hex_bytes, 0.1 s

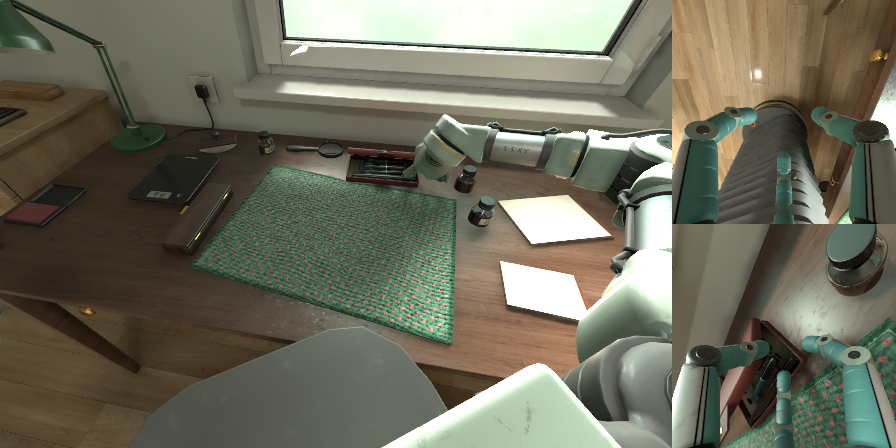R 238 439 630, 12 73 68, -13 69 -71, 45, tips 0 -27 141, 28 16 147, -27 16 146. L -490 350 41, 0 100 0, -38 0 92, 71, tips 0 44 147, 37 -22 147, -37 -22 147. Base. Head -23 46. Camera 1251, 0 72 69, 100 0 0

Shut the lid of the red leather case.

7FB87480D7E77FA7F6B5980081E7ED8008008008008008008008008008008008007F0800800800800800800800800800800800800800800
